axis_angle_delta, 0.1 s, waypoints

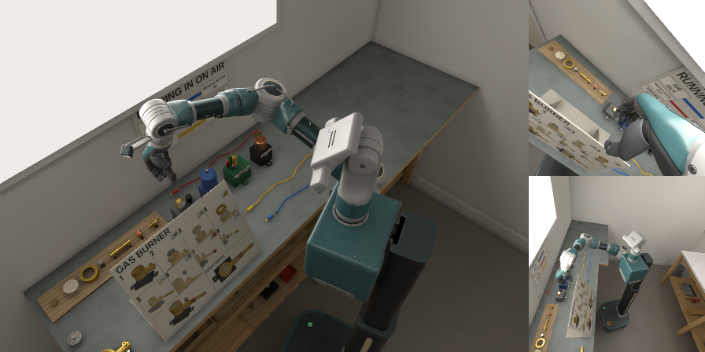R 560 35 378, -37 8 -93, 91 -18 -38, 46, tips 15 18 124, 21 78 126, 4 79 125, -12 77 122, -27 80 109. Base. Camera -20 536 1227, 30 -56 -77, -89 -45 -3

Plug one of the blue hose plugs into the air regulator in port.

position: 1.3 4.0 -3.0; rotation: 0.19 0.83 -0.52 5.8; gripper: 3.7; thumb: 0.0 0.5 -0.1; index: 0.0 -0.6 0.0; middle: 0.0 -0.4 0.0; ring: 0.0 -0.3 0.0; little: 0.0 -0.1 0.0
base: 0.0 0.0 0.0
